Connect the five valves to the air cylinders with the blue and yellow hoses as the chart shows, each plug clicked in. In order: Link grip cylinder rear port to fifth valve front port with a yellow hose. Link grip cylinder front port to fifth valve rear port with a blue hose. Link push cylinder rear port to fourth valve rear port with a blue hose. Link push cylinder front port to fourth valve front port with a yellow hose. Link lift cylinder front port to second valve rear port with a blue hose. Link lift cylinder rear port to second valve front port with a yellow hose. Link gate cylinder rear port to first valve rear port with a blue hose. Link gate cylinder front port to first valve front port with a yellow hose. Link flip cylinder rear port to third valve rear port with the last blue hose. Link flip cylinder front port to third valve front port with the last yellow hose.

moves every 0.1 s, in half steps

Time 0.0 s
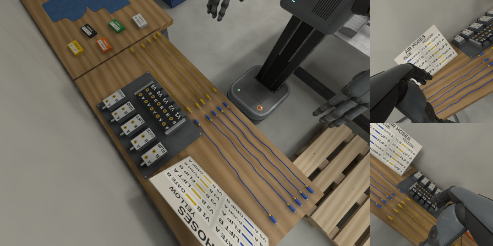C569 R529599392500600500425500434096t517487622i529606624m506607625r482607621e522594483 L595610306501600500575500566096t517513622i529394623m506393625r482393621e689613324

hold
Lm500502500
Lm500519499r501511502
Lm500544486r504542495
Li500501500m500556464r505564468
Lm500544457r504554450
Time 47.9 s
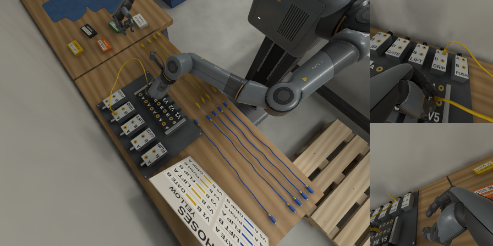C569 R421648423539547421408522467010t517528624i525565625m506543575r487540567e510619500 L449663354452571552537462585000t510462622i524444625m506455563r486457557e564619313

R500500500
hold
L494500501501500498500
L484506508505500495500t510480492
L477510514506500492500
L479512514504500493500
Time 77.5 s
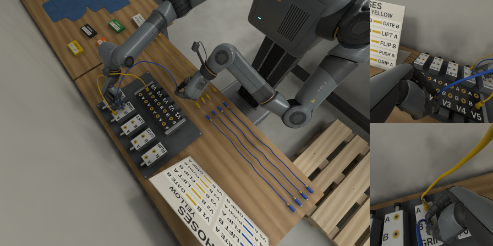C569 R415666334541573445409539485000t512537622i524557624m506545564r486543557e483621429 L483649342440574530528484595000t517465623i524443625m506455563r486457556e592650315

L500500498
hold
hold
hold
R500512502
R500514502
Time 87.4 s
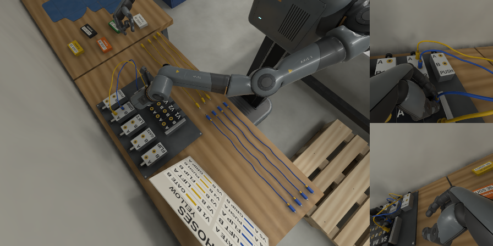C569 R421647424539547421408522468011t516527623i525565625m506544575r487540567e510620499 L435670349478575563577474558000t516467624i524446624m506455563r486457556e555623332

hold
L502520500
L502512500
L502502500
L502496500
L502492500t503483494i499514494
R502498500 Lt502494498i500505498
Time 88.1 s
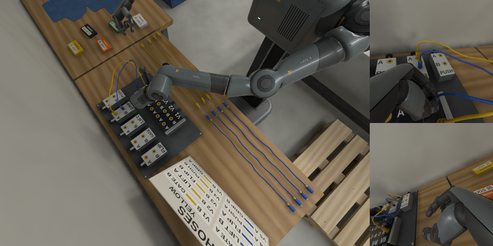C569 R420648424539547421408522468011t516527623i525565625m506544575r487540567e510620499 L435669350479575563577473558000t515466624i524445624m506455563r486457556e556623331

Lt501501500i500500499
Lt501502500i500499500
Lt501502500i500499500
Lt501503500i500499500
Lt501505500i500495500m500500502r500501502
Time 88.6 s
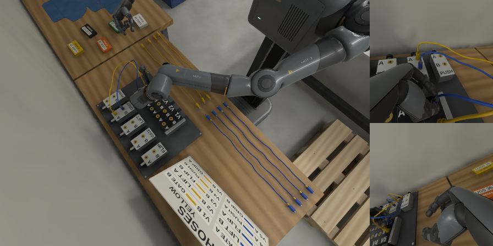C569 R420648424539547421408522468011t516527624i525565625m506544575r487540567e510620500 L435669349479575563577473558004t515469624i524442625m506455563r486457556e556623331

Lt501505500i500493500m500500506r500501505
Lt501502500m500502507r500501505
Lm500501508r500501505
R501500498 L501498498m500500506r500501505
R509500487505498503500 L504492491r500501504
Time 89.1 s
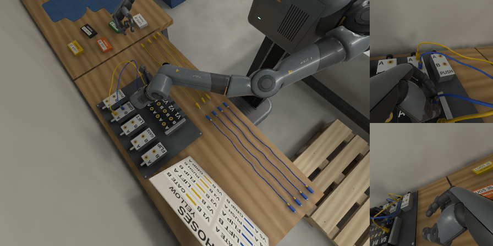C569 R420648423539547421408522468011t516527623i525565625m506544575r487540567e510620499 L435668349479575563577473558010t516473624i525436625m506457572r487459563e556623331

R516500475510498506500 L508482482i500499500r500501504
R526498463515498509500 L514466467m500500501
R535496452518498512500 L520452456m500500501
R540496445522498515500e502448516 L522434449
R541498440524498514500e495432512 L526424442
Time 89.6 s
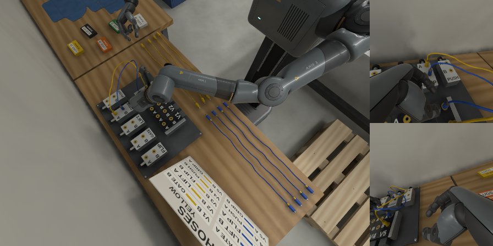C569 R428648413535561429407518469011t516527623i525565625m506544575r487540567e511612503 L439658341479575562577473558011t516473624i525435625m506456575r487460567e560622322

R542498438524498514500 L535422435
R544500437523496517500 L545434433498502499500e536482439
R545498435523496517500 L561452431493500498500
R544500437522498515500 L575472429491500496500
R541498442522498515500 L581492430490500494500
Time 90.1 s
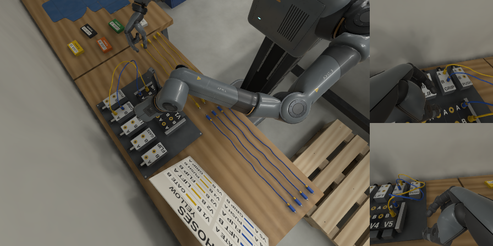C569 R439649398527580446405512470011t516527624i525565625m506544575r487540567e507594501 L453643323480578559576475560011t516473624i525435625m506456575r487460567e571620306

R538500445520498514500 L584502433490500492500
R536500447518498512500 L585510437488500493500
R535500450518498512500 L588516439488500493500e576506456
R533500452518498512500 L588518439488500493500
R533502452518498512500 L588520439488500493500
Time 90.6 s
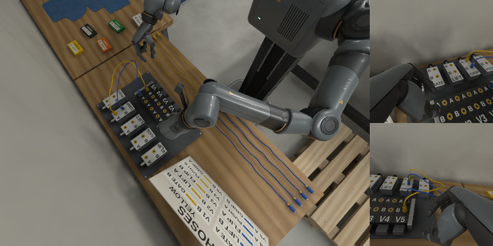C569 R449650385518591462405506470011t516527623i525565625m506544575r487540567e500599495 L476646306484585550574477563011t516473624i525435625m506456575r487460567e591623294

R535502452518498512500 L588520441487500491500
R537502451518498512500 L588522441487500491500
R539504451517498510500 L588520441485498491500
R539506451515498509500 L588522441485498491500
R541506450513498509500 L586520441483500490500e577482487
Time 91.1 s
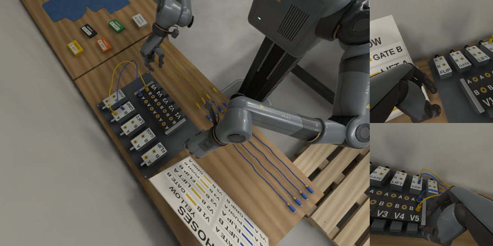C569 R458651372509597477405501469011t516527624i525565625m506544575r487540567e491612482 L500652290489592538572481567011t516473624i525435625m506456575r487460567e613623289

R545508451512498507500 L587522443481500488500e574476490
R549510450510500506500 L587522443481498488500
R551512450507500504500 L587522443478498487500
R554516451505498503500 L585522443476498486500
R556518451505498503500 L585522445473498484500
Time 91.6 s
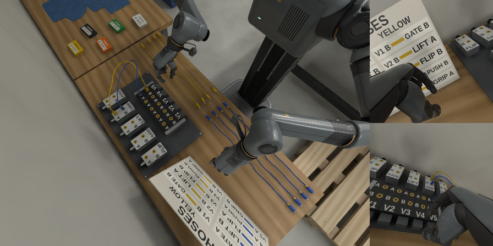C569 R471654359503599485405498468011t516527624i525565625m506544575r487540567e486622465 L524658274499598519569487571011t516473624i525435625m506456575r487460567e632617287

R558518450507500504500 L585522445471498485500
R560518450512500507500 L587520445471498485500
R560518450515498511500e494516411 L587520445471496485500e558458510
R561518449518498512500e497510406 L587518445469496485500
R562520451522496513500 L588516447469496483500
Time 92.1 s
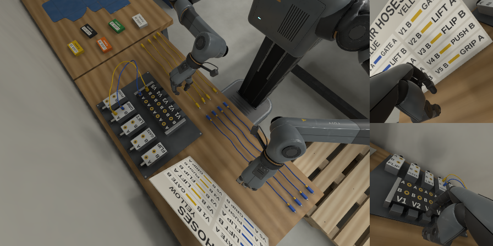C569 R487659346496600497406495467011t516527623i525565625m506544575r487540567e485628443 L547663258513599492566497575011t516473624i525435625m506456575r487460567e648607290

R562520451524496514500 L588516447469498483500
R564520451527496516500 L590514446469498483500
R565522448529496517500e524482383 L590514446469496483500
R567522448532496519500e516430374 L588514447469496483500
R564520451530496519500e519398373 L586514447471496483500
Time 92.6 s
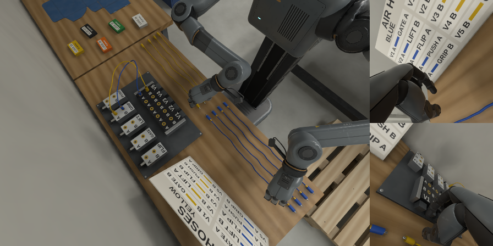C569 R503665334479595522408489461011t516527624i525565625m506544575r487540567e490623412 L572667243528590466564509576011t516473624i525435625m506456575r487460567e659596295

R555518457527496518500e536410388 L578514451473498484500
R548516463524498514500e549436407 L572512457474498488500
R538512472517498510500e548460430 L556508467479498491500
R530508478512498507500e540476453 L541506475485498491500
R516506490507498504500e523488476 L522504488
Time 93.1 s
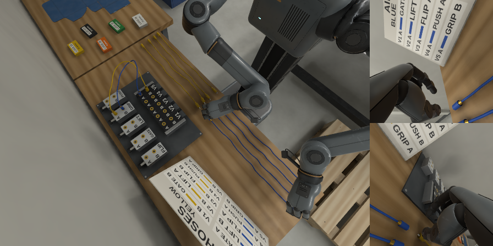C569 R514668326466585540411485457011t516527624i525565625m506544575r487540567e501607389 L589669232538577449564518574011t516473624i525435625m506456575r487460567e662591297

L507500496498500499500
hold
hold
R501512498505500503500e512496489 L500514502495500497500
R503526495510500506500e525486475 L501528504490500492500
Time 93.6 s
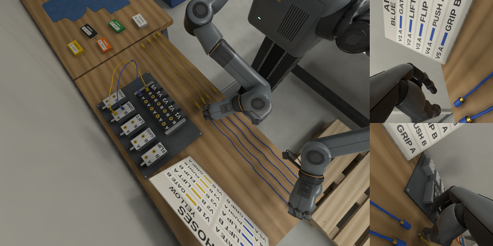C569 R515670326465584542411485456011t516527623i525565625m506544575r487540567e503606387 L590670231539576447565518574011t516473624i525435625m506456575r487460567e662592297

R505534495511498510500e533484469 L501536504487500491500
R505536497511498510500e536488470 L501536504487500491500
R504534499510500508500e535496475 L499532504490500492500
R502528500505500505500e525500483 L499528504494500493500
R500524500e517500487 L500524502
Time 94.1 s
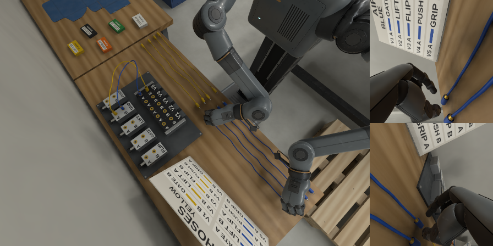C569 R515678325459577549413482455011t516527624i525565625m506544575r487540567e512604380 L590678232544567441566520572011t516473624i525435625m506456575r487460567e661605297

R498522500e512500491 L500522502
R500518500 L500518500
R500514500 L500516500
R500508500
Rt502500500 Lt501500500
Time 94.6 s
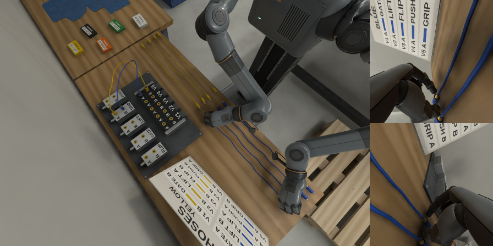C569 R515682325459577549413482454010t515528623i525565625m506544575r487540567e513605379 L590683232544567440566520572010t516472623i525435625m506456575r487460567e661609297

hold
Lt502501500
Rt503502501i500497500 Lt502498500i500502500
Rt502504501i500494500 Lt501496500i499504500
hold
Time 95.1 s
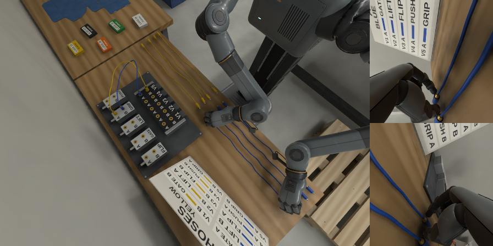C569 R516682325459577549413482454009t515528624i525563625m506544575r487540567e513605379 L590683232544567440566520572009t516471623i525436625m506456575r487460567e661609297

Rt502506500i500494500 Lt501496500i500504500
Rt502507499i500493499 Lt501496500i500504500
R499506502502500500500t501507499i499493499 Lt501496500i500504500
Ri499492499 L500502500t501496500i500505500
Rt501501500i500496499 Lt500496500i499505500
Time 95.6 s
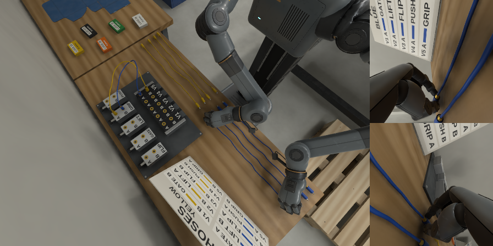C569 R515682324458577549413482454000t516535624i525559626m506544575r487540567e514605379 L590683232544567440566520572001t517466623i525440625m506456575r487460567e661609297

Rt501504499i499492497m500500499r500500499 Lt500499500i500503499
Rt502509497i499488495m500500497r500500497 Lt501496498i500506497m500500499r500500499
Rt501510497 Lt501492497i499510496m500500497r500500497
Rt502510497i499487495m500500497r500500497 Lt501490497i499511496
R502504501m500500497r500500497 L500498500m500500497r500500497
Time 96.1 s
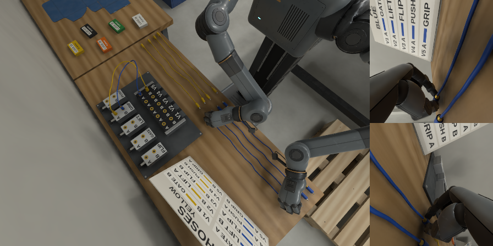C569 R515682324458576549413481455000t516536623i524558625m506544572r487540564e514605379 L590683232544567440566520572000t516464623i525442625m506456572r487460564e661609297

R500486502m500500497r500500497 L500482500m500500497r500500497
R501464504m500500497r500500497e492462500 L498460500t502493498i499508497m500500497r500500497
R494440508500498500500t502508497i499490496m500500497r500500497e489430499 L494438508498502500500t503496499i500505498m500500497r500500497
R488430518498496500500t502505499i499493498m500500497e485410506 L484430518498504500500t503497499i500504499m500500497r500500497e504466499
R472442538498490500500r500501498e465418525 L461440541499510502500r500499498e497466497
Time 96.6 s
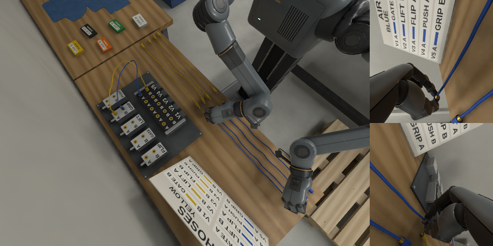C569 R514671326458577548414482453000t516535623i524557625m506544567r487540559e511592379 L588672234543567439567521571000t516465623i524442625m506456568r487460560e662601297

R459460558498486500500t502507499e455422540 L439460561499514502500e488488495
R449478569498484500500t502508498i499492497m500501499r500502499e458424546 L427476572499516502500t501496499r500499500
R447486569497484503500t502510497i499491497m500501498e459434552 L424484575499516504500
R448492571497482503500i499490496r500501499e455452559 L426490574499518504500r500500501
R448494573497482503500t503511496i499489495r500501499e456460563 L426494574499518504500
